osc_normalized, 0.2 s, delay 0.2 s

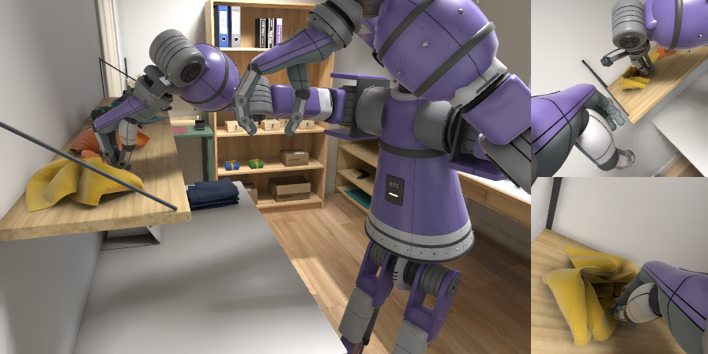R 657 -141 1242, 2 -2 -100, 77 -64 3, 0, tips 14 47 124, 23 50 125, 5 47 125, -13 47 121. L 501 92 1347, 7 -4 -100, -86 51 -9, 40, tips 15 -19 124, 21 -74 125, 4 -74 125, -13 -75 121. Base. Camera 822 524 1460, -55 -76 -33, -81 58 2

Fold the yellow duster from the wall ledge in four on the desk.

[-0.005, 0.007, 0.084, 0.012, 0.020, 0.044, 1.00, 0.000, 0.000, 0.000, 0.000, 0.000, 0.000, 0.000, 0.000, 0.000, 0.000, 0.000, 0.000, 0.000, 0.000, 0.000, 0.000, 0.000, 0.000, 0.16, 0.000, 0.000, 0.000, 0.000, 0.000, 0.000, 0.000, 0.000, 0.000, 0.000, 0.000, 0.000, 0.000, 0.000, 0.000]
